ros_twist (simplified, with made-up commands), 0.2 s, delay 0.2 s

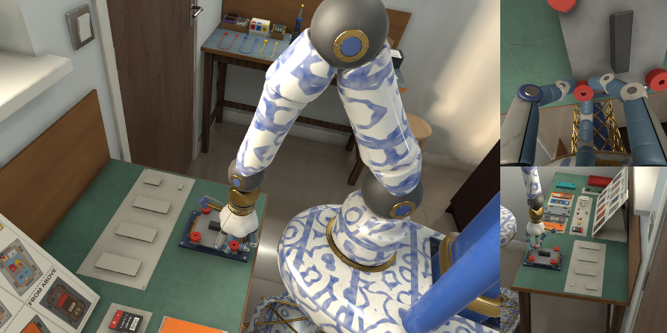R 335 65 45, 1 0 -100, -50 -86 0, 20, tips 0 -18 146, 17 5 146, -12 12 145. Base. Camera 213 526 737, 18 -72 -66, -93 -35 13

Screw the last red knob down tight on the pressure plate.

twist: {linear: {x: -0.001, y: -0.005, z: 0.000}, angular: {x: 0.01, y: 0.00, z: -0.56}}
gripper: {position: 0.005}
thumb: {thumb_x: 0.000, thumb_y: 0.000, thumb_z: 0.000}
index: {index_x: 0.002, index_y: 0.007, index_z: 0.004}
middle: {middle_x: -0.002, middle_y: -0.007, middle_z: 0.001}
cmd_vel: {linear: {x: 0.000, y: 0.000}, angular: {z: 0.00}}
